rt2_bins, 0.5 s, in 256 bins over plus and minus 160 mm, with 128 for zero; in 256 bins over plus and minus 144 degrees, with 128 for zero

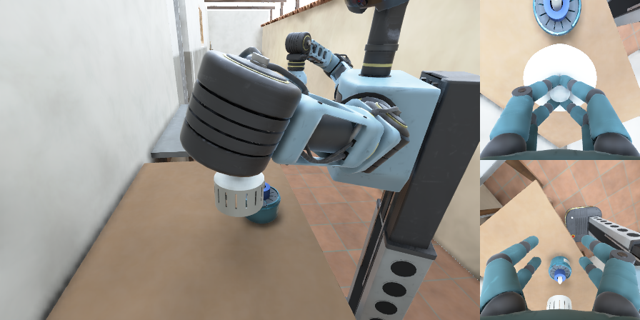R 275 -247 301, 0 1 -100, -99 11 0, 60, tips 18 -38 131, 19 38 131, -19 38 131, -19 -38 131. L 326 177 248, 0 2 -100, -98 20 0, 0, tips 19 6 132, 19 -7 132, -19 -6 131, -19 6 131. Base. Camera 134 656 525, 33 -83 -45, -93 -37 -1

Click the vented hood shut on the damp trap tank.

0 128 127 128 128 128 128 117 128 128 128 128 128 128 128 128 128 128 128 128 116 37 133 128 128 117 254 129 122 125 128 137 123 128 136 123 128 119 123 128 128 128
